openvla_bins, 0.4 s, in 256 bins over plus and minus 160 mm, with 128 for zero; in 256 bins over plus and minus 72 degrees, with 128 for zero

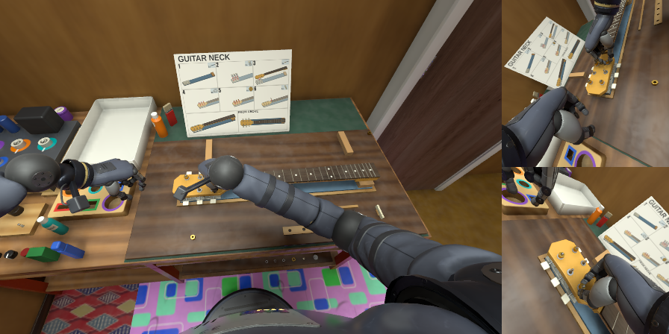R -119 60 660, -1 59 81, -51 -70 50, 1, tips 14 36 124, 16 57 126, 7 46 63, -10 43 55, -22 42 51. L -322 69 597, 0 59 81, -65 61 -45, 12, tips 15 -28 125, 15 -65 125, 7 -43 74, -10 -40 66, -22 -39 59. Base. Head -9 54. Camera 1493, 0 -59 -81

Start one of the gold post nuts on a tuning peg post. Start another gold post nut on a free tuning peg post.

128 129 127 128 160 172 0 128 128 128 128 128 128 128 128 128 128 128 128 128 128 128 128 128 128 128 128 128 30 128 128 128 128 128 128 128 128 128 128 128 128 128 128 128 128 128 128 128 128
